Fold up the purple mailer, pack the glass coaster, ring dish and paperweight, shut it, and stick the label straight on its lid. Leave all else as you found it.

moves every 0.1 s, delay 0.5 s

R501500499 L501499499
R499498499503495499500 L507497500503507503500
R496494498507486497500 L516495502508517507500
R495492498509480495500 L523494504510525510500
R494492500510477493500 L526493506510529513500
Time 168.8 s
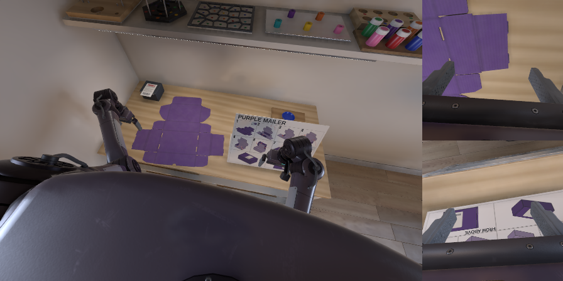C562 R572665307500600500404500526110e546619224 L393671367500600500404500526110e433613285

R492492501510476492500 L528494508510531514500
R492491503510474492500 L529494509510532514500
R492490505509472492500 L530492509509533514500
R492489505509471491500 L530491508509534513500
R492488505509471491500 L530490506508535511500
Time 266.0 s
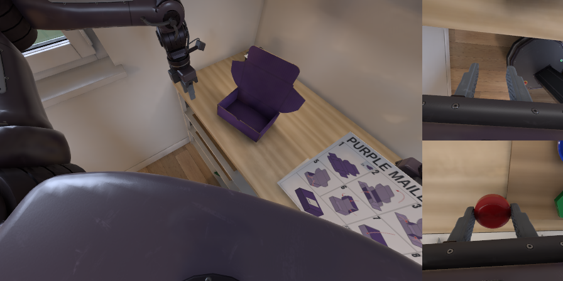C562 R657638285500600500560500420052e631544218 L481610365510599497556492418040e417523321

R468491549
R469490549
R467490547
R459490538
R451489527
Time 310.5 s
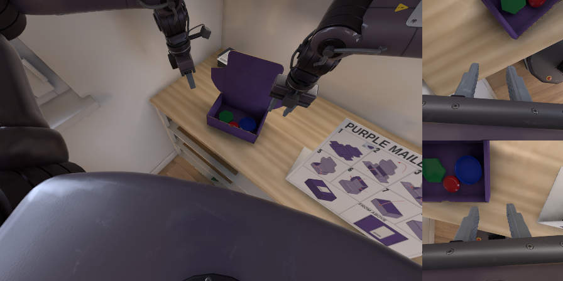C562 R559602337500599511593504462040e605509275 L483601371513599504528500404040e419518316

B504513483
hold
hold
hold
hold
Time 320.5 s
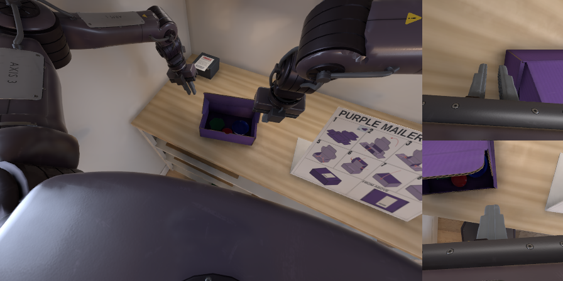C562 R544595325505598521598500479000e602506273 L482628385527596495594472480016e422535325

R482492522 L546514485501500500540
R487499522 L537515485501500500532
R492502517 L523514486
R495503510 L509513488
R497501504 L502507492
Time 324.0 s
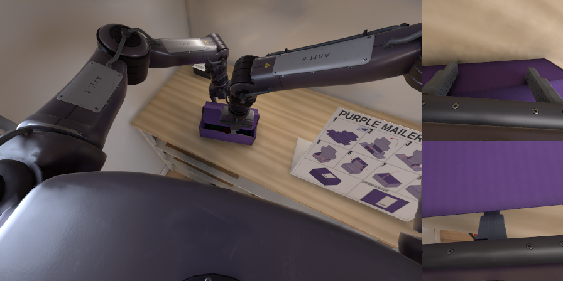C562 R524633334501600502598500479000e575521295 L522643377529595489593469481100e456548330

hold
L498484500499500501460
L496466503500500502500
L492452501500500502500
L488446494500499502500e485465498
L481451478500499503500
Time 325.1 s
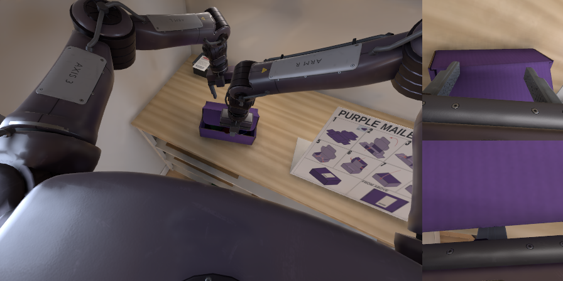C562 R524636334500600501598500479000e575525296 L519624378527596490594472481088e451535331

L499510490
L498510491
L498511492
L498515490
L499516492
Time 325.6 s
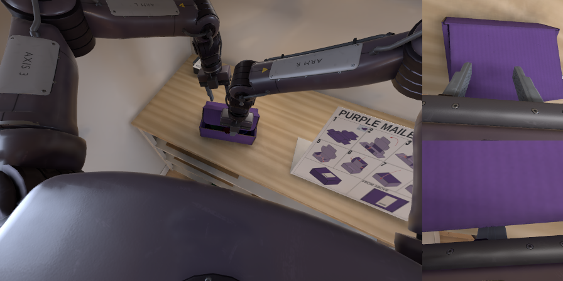C562 R524636335500600501598500479000e575525297 L512617364525596490595474482060e435530329

R501502498 L499515494
R504496491 L499509496
R508489484 L500504498
R511486476e517486490 L500505498
R513488472e518486489 L500508497
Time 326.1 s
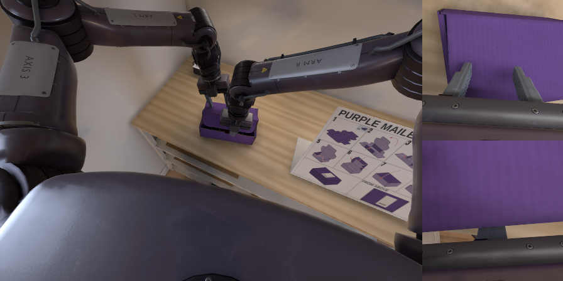C562 R524636335500600501598500479000e575525297 L511622360524597491595474481060e433533329

R512492475 L499510497
R508495483 L499511498
R504498491 L500513498
R501499497 L500513499
L500512500
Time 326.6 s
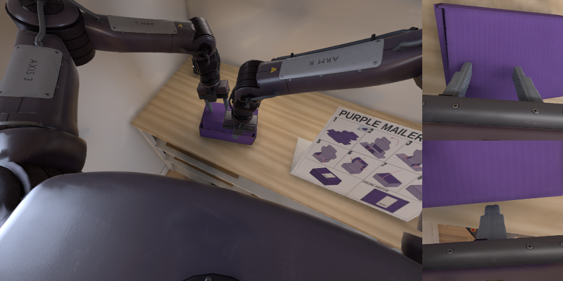C562 R527632328500600501598500479000e580521293 L511626358524596490595474482060e432535329

L500510500
L500506500
hold
hold
hold
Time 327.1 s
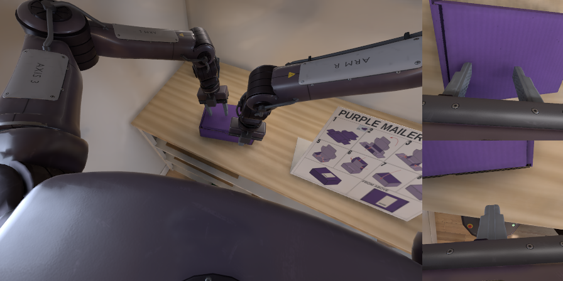C562 R531630321500600501598500479000e585518291 L510632357524596490595474482060e432538329

hold
hold
R500500500
hold
hold
R510490500500500501536 L493490501500500499470
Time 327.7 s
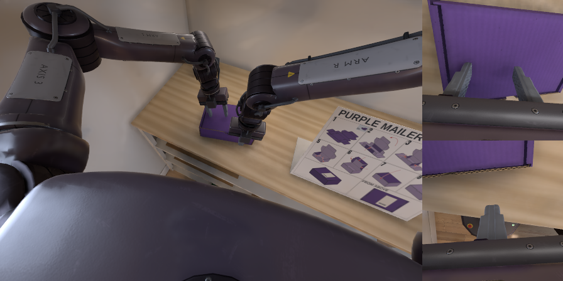C562 R531630321500600500598500479000e585518291 L510634358524597490595475482060e433539330

R521480502500500502500 L485477505500499499500
R530475511501500503500 L480469518503494500500
R534475521501500503500 L476470531506487500500e487486494
R533481533500500503500 L476480543507479500500e488492495
R529488541500500503500 L477491552509474499500e491500497
R524492542501500503500e500509505 L478499556511471497500
R520493536501499503500e500512507 L479502556511470494500
R516495524 L481504555512469491500
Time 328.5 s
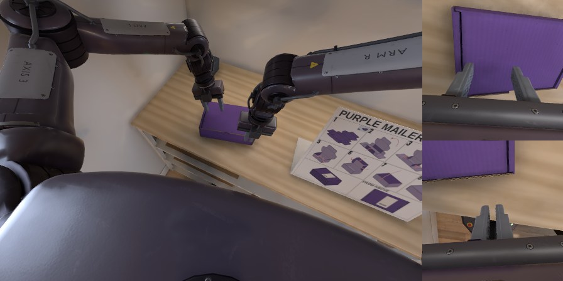C562 R539623323497600501598503479016e593514284 L505625361525597493596475485048e427535327

R511496515501500502500 L482505554513469490500
R505497507 L482509553512470488500
L484512553512472486500
L486515548512475485500
L489514540511478485500
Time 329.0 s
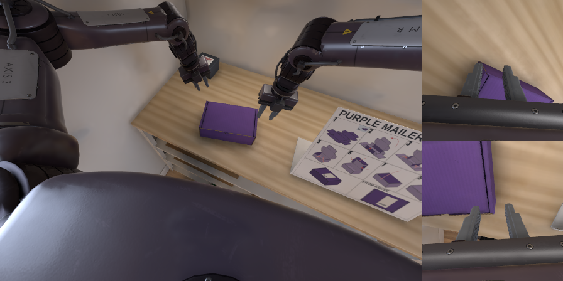C562 R554616343491600501598509480036e596515282 L492621390526594522591469528030e421535325

L492511529508483488500
L495507519506489491500
L499503509504495495500
hold
L501498499
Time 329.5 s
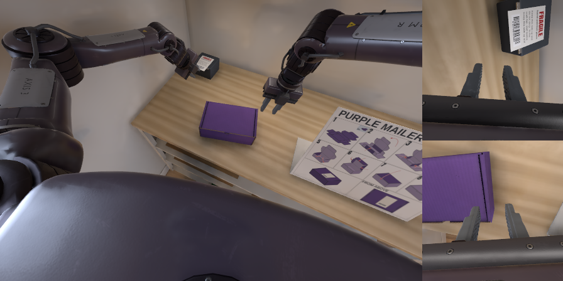C562 R557615348489599502597511480036e596516283 L483627420526579555555441559030e419547325

hold
hold
hold
hold
L502498499
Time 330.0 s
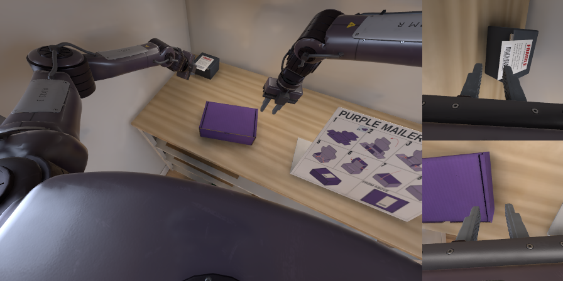C562 R557615348489599502597511480036e596516283 L480631430525570566534429562030e421554325

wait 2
L500499498
hold
L501501500
L504506505
L507509510
L509510515
L511508516
L511503515
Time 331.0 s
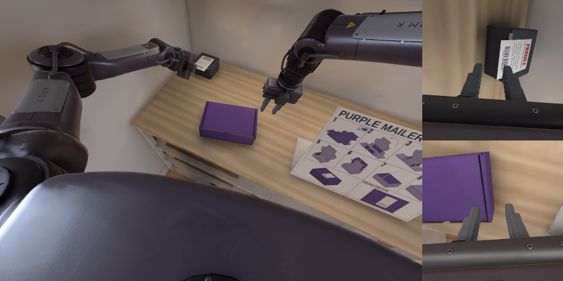C562 R557615348489599502597511480036e596516283 L480631430525570566535429562030e421554325

L508499513
L506497509
L504495504
L501490501
L500488500500500500470
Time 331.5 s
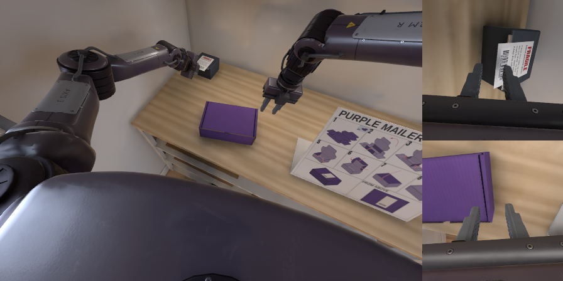C562 R557615348489599502597511480036e596516283 L484636437525570566535429562030e432559328

L501490500
L501494500
hold
hold
hold
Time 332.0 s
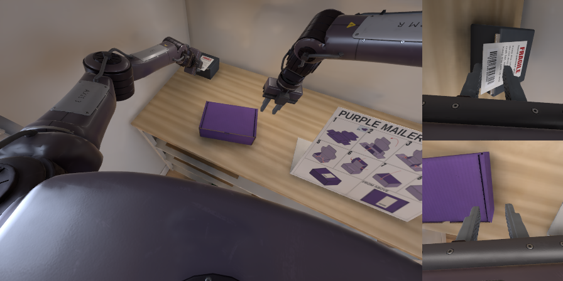C562 R557615348489599502597511480036e596516283 L487634442525571566535430562030e441560329

R500499498
hold
hold
hold
hold
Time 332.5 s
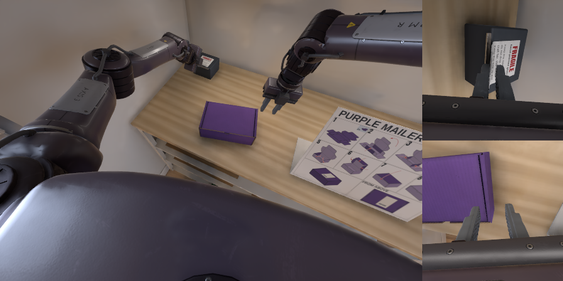C562 R557615348489599502597511480036e596516283 L487632443525571566535429562002e442558329

L499499496
L498499496
hold
hold
L499483496
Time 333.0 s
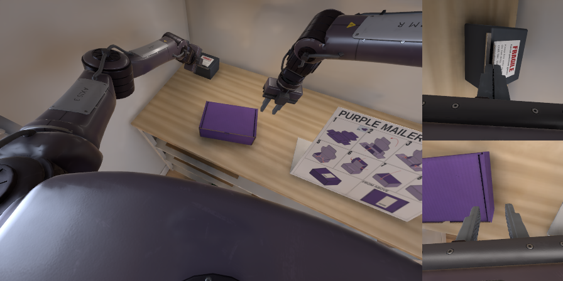C562 R557615348489599502597511480036e596516283 L487632443525571566535429562000e442558329

L499466496e494480502
L499451497
L500446494
L505453482500498500500
L510467466500497500500
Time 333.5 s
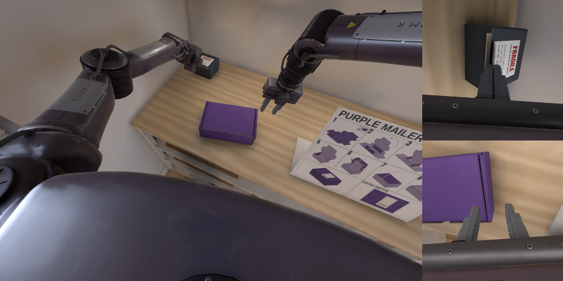C562 R557615348489599502597511480036e596516283 L487632443526570566535429562000e441558329

L514483453499497500500
L517496445499496500500e480493493
L519502442499495500500
L519503442499494501500
L518503443500494501500
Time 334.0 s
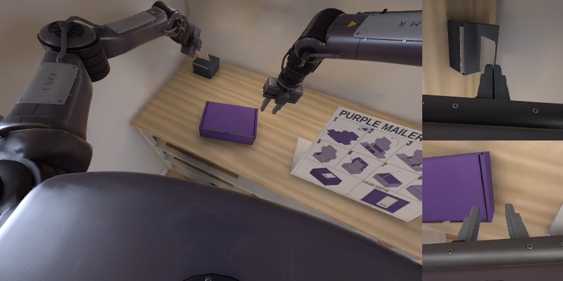C562 R557615348489599502597511480036e596516283 L488608439525570567534429562000e431544329

L518503442500494500500
L518502441499493500500e513499505
R500499499 L519503442499493500500e522497508
R499500504 L519503442500494500500
R497501511 L520503442500494500500e538488510
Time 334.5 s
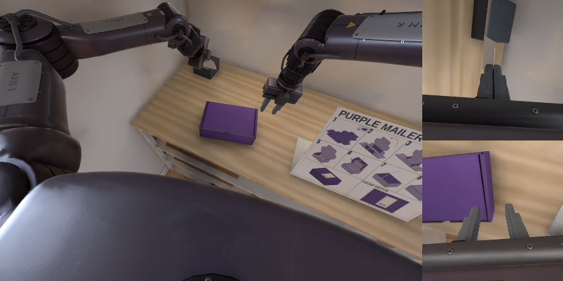C562 R557615348489599502597511480036e596516283 L496605411518571568529430565000e419541325

R495503516 L523503444500495500500e554471509
R495504519 L526504448500495501500e566464504
R495503518 L531506460500495501500e571467497
R496502516 L535507475500495501500e568474490
R497501512 L531507486e551483488
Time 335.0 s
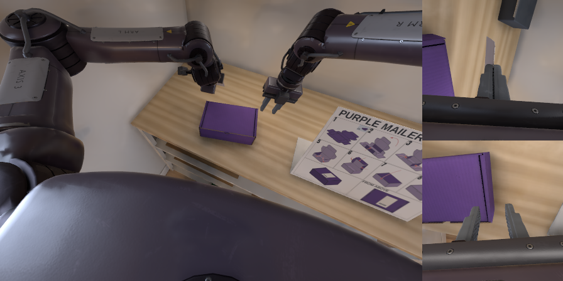C562 R557615349489599502597511480036e595516284 L506606379511571570521429568000e425540327

R497500508 L522504493e531489490
R497500503 L511501496e514495495
Le504500499
hold
R499499499 L499500499
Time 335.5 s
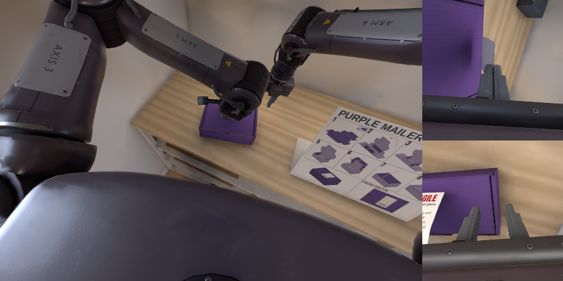C562 R554617359489599502597511480036e586520290 L521609356504570571515429569000e459524327

hold
hold
L499499500
L499500501
hold
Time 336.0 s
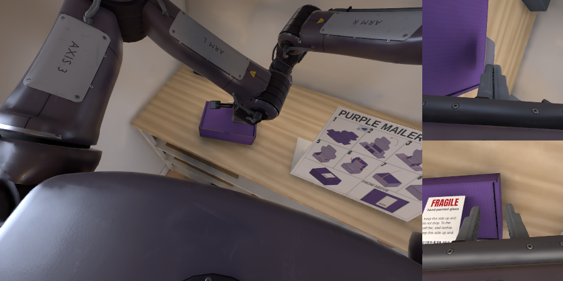C562 R553617362489599502597511480036e584521292 L527610354503570571514429569000e468521324

R499499499
hold
hold
L499506498e505498498
L499512497e511496495
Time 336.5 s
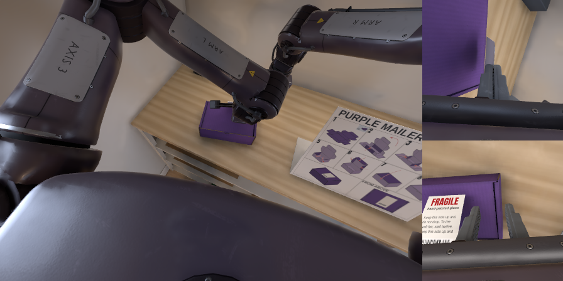C562 R553617362489599502597511480036e584521292 L527610355503570571514429569000e467521324

L500513497e511498496
L499511496e509500497
L498510492e511498495
R498500499 L497510489e510501496
R490502499500500498500 L497511487e508506499
R480505500500500497500 L496513488
R470509501499500497500 L496515490
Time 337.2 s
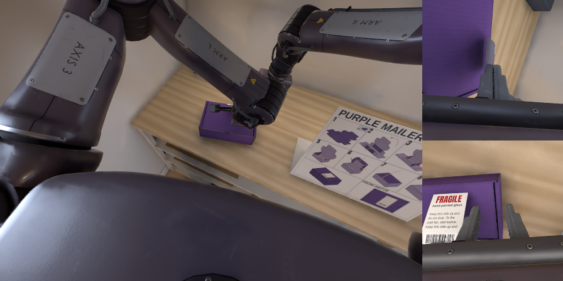C562 R553617362489599502597511480036e584521292 L527615354503570571514429569000e471520323

R464511502499500496500 L497516492
R462513502499500496500 L498516493
R465515501500500496500 L498516494
R474522500500500496500 L499514495
R484528500500500497500e478531508 L500510497
